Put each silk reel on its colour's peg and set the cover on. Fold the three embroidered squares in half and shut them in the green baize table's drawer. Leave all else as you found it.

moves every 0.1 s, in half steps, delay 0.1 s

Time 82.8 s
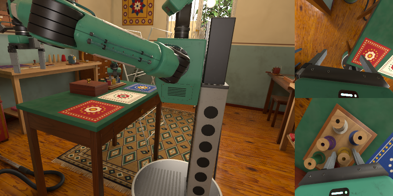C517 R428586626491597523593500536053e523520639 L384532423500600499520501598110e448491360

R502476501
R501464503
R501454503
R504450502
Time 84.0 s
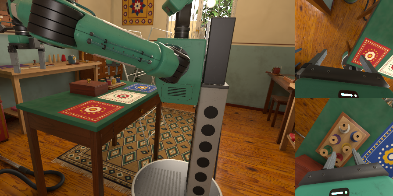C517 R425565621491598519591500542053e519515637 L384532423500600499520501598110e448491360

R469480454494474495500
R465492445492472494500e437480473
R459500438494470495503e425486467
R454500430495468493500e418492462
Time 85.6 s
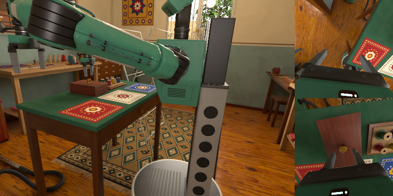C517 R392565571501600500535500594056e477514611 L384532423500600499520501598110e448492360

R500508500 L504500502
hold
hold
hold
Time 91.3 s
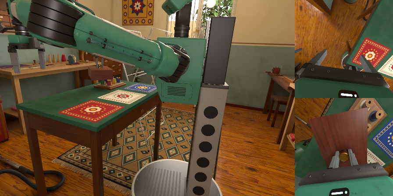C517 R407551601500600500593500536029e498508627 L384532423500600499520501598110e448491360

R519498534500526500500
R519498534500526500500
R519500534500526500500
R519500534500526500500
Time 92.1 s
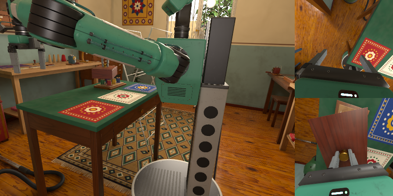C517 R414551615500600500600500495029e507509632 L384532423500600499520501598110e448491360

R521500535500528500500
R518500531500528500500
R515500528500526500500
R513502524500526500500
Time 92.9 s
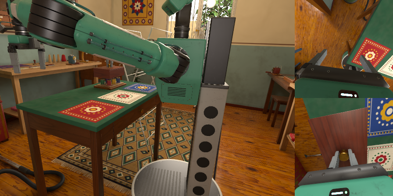C517 R421554627500600500592500460029e514511635 L384532423500600499520501598110e448491360

R504532504
R504522502
R502512501
R502504501
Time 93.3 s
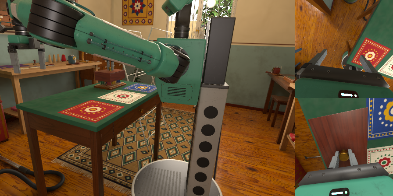C517 R421560628500600500591500459029e515513636 L384532423500600499520501598110e448491360

hold
R502500501
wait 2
R502502501
R504508502
R504512502
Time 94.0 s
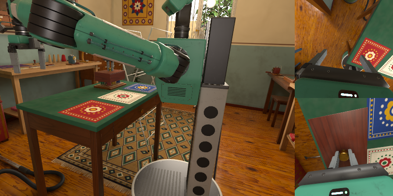C517 R421561628500600500591500459029e515513636 L384532423500600499520501598110e448491360

R502512501e489490495
R502510501
R502508501
R504512502
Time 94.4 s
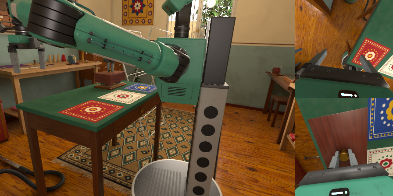C517 R421563628500600500591500459029e515513636 L384532423500600499520501598110e448491360

R504512502497500501500
R502512501
R502510501
R502510501
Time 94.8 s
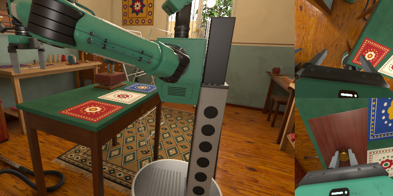C517 R421566628500600499591500459029e515514636 L384532423500600499520501598110e448491360

R502510501
R502510501
R502510501
R502512501
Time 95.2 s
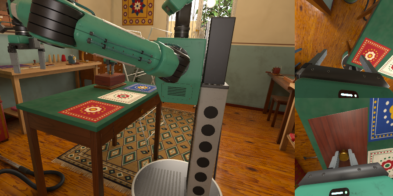C517 R421568628500600499591500459029e515515636 L384532423500600499520501598110e448491360

R502512501
R502510501
R502510501
R502510501
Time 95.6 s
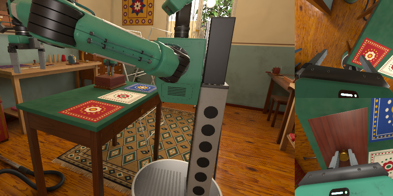C517 R421571628500600499591500459029e515516636 L384532423500600499520501598110e448491360

R502510501
R504508502
R504510502
R502500501
hold
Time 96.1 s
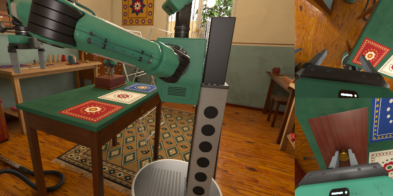C517 R421572627499600499591500459029e515516636 L384532423500600499520501598110e448491360

hold
hold
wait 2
R503502504500500500526
hold
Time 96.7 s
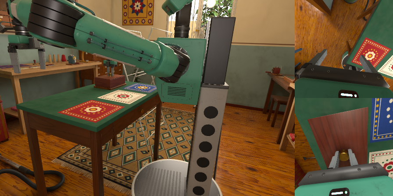C517 R421572627500600499591500459031e515516636 L384532423500600499520501598110e448491360

hold
R502502501
hold
hold
R502494501 L504500502
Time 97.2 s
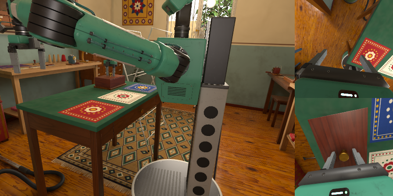C517 R421572628500600500591500459055e515516636 L384532423500600499520501598110e448491360

R502478501
R502460501
R503446499
R504444484
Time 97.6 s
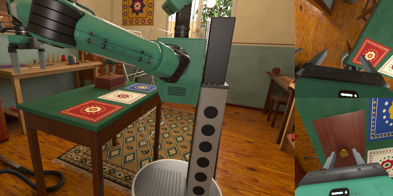C517 R421563627500600500591500459055e515514636 L384532423500600499520501598110e448491360

R502450459500496500500
R503464439500494500497
R505482427500492500500
R506494420500492500500
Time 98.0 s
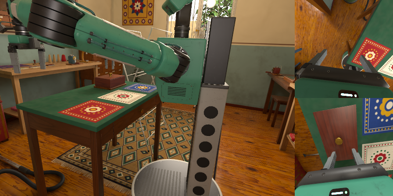C517 R422555615499600500593501463052e514511635 L384532423500600499520501598110e448491360

R504498419500492500500e463486484
R504498419500492500496e462480481
R506496420498492499500
R504496419498492499500
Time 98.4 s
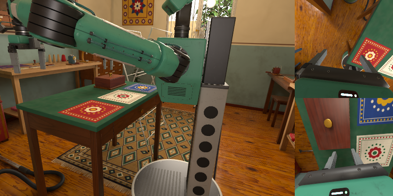C517 R422554596500600500595500469048e509509633 L384532423500600499520501598110e448491360

R503496421500492500500
R505498427500492500497
R505498436500494500500
R504498451498494499500
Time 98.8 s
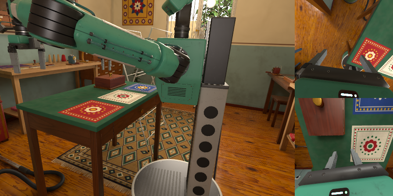C517 R423553579500600501597501474045e503508630 L384532423500600499520501598110e448491360

R503500466
R503502479500498500500
R504502493
hold
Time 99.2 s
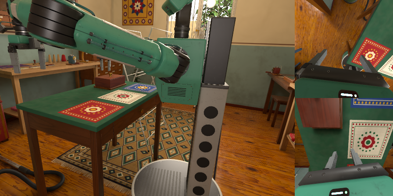C517 R423552574500600501597500476045e501507628 L384532423500600499520501598110e448491360

hold
B497499499
B490497496
R504500502 B479494492
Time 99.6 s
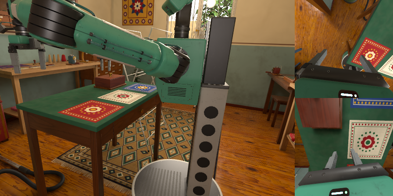C517 R425553575500600501597500476045e503507629 L385533424501600499521500598110e450491361

B468492487
B458489483
B451487480
B445485478
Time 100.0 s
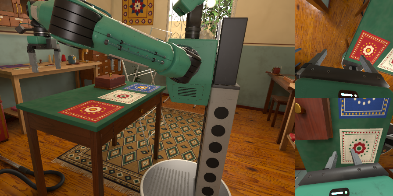C517 R449552582500600501596500471045e529507632 L402532433500600499526501597110e463491367

B441484477
B439484476
B439484475
B440485475
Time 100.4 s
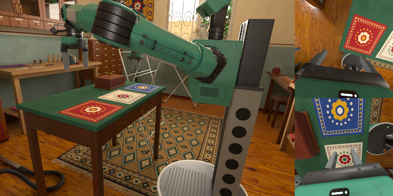C517 R487552591499600500593501464045e567507634 L429531446499600499533501594110e482491375

B444486478
B451487481
B459489483
B468491486
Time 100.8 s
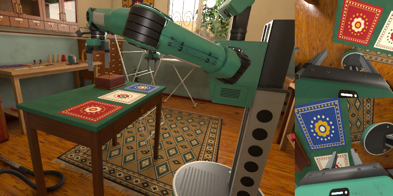C517 R515552595500600501591500458045e599507633 L449532454500600499539501592110e499492380

B478494491
B489497496
hold
hold
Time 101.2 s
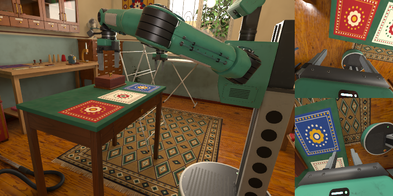C517 R523552596500600501590500457045e608507632 L454532456500600499540501592110e503492382

hold
hold
hold
hold
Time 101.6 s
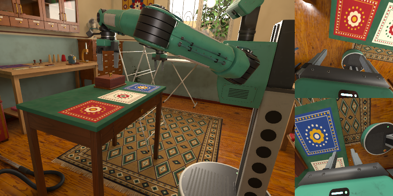C517 R523552596500600501590500457045e608507632 L454532456500600499540501592110e503492381

hold
L510512512501500503500
L522522522503500508495
L531530531505500512500
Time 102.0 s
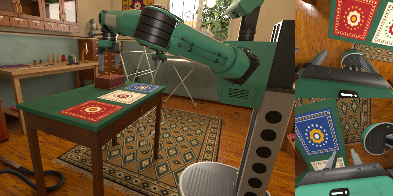C517 R523552596500600501590500457045e608507632 L457534458497600500540501591105e503493380

L540538537508500515496
L546546543507500517500
L550548547509502518496
L552548548509502518500e505512485
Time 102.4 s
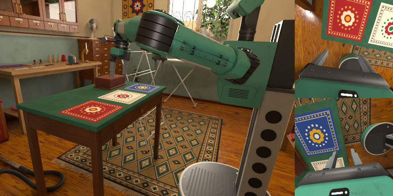C517 R523552596500600501590500457045e608507632 L467544467484598506541501591097e504496378

L552550548509500518495e503510490
L552550548509500518500e498514495
L552550548509500518496e495514502
L554550549511500519500e492510512
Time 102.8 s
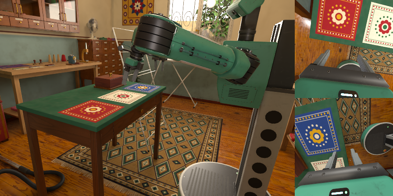C517 R523552596500600501590500457045e608507632 L478554477470594513541501591088e502497380

L554550549511502519496e488514519
L551548550509502518500
L549550549508500520495
L548550553510500521500
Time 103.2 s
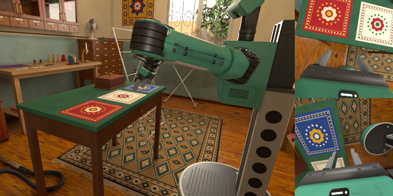C517 R523552596500600501590500457045e608507632 L490565488455587520541500591079e497500389

L547550554510502521497
L543552553508502520500
L541552556509500518496
L538552559509500518500
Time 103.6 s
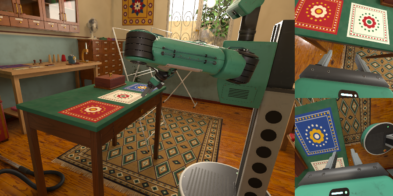C517 R523552596500600501590500457045e608507632 L500576499443578526542500591072e491508408

L536554558508500520496
L533554559510500521500
L532554561510500521496
L533552559510500521500
